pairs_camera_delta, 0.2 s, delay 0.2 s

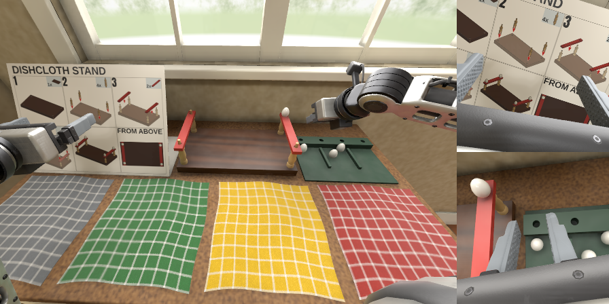R 259 -96 523, -7 5 100, 99 -7 7, 31. L -337 -58 349, -13 -50 86, 99 -9 10, 110. Base. Head -18 42. Camera 407, 0 -74 -67

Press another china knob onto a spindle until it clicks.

R: position x=+7 y=+61 z=+7 rotation rx=+4.8 ry=-3.1 rz=-1.5 | L: position x=+0 y=+0 z=+0 | base forward=+0 left=+0 turn_left=+0.0
